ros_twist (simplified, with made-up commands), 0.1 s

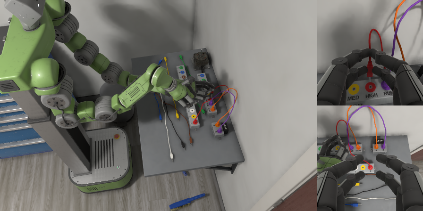R 634 -212 256, 61 0 -79, 0 -100 0, 21, tips 18 -19 147, 18 19 147, -18 19 147, -18 -19 147. L 777 -70 103, 97 -14 -18, -14 -99 -1, 0, tips 18 4 147, 18 -5 147, -18 -11 145, -18 11 144. Base. Camera 440 -899 1246, 3 56 -82, 99 -14 -6

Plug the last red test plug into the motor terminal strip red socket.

right_twist: {linear: {x: 0.000, y: 0.000, z: 0.000}, angular: {x: 0.00, y: 0.00, z: 0.00}}
right_gripper: {position: 0.021}
right_thumb: {thumb_x: 0.000, thumb_y: 0.000, thumb_z: 0.000}
right_index: {index_x: 0.000, index_y: 0.000, index_z: 0.000}
right_middle: {middle_x: 0.000, middle_y: 0.000, middle_z: 0.000}
right_ring: {ring_x: 0.000, ring_y: 0.000, ring_z: 0.000}
left_twist: {linear: {x: 0.000, y: 0.000, z: 0.000}, angular: {x: 0.00, y: 0.00, z: 0.00}}
left_gripper: {position: 0.000}
left_thumb: {thumb_x: 0.000, thumb_y: 0.000, thumb_z: 0.000}
left_index: {index_x: 0.000, index_y: 0.000, index_z: 0.000}
left_middle: {middle_x: 0.000, middle_y: 0.000, middle_z: 0.000}
left_ring: {ring_x: 0.000, ring_y: 0.000, ring_z: 0.000}
cmd_vel: {linear: {x: 0.000, y: 0.000}, angular: {z: 0.00}}
